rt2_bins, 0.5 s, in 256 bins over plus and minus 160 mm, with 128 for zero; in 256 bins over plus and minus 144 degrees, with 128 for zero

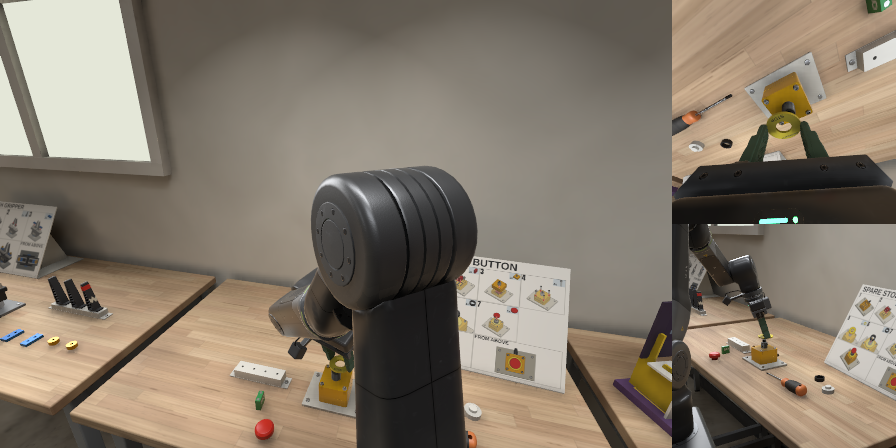R 424 273 109, 30 -7 -95, 21 98 -1, 45. Base. Camera -86 42 639, 85 40 -34, 43 -90 0

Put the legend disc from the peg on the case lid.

0 126 134 124 128 128 128 160 128 128 128
